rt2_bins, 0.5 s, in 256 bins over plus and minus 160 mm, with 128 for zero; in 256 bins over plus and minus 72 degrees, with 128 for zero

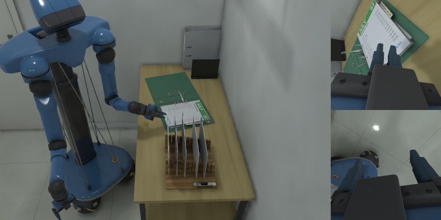R 459 -443 713, 0 0 -100, 0 -100 0, 94. L 454 332 887, 44 73 -52, 7 -61 -79, 13. Base. Camera 1364 -660 2155, -50 55 -67, 74 67 1

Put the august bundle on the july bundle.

0 128 128 128 128 128 128 0 169 121 163 85 108 83 220 128 128 128
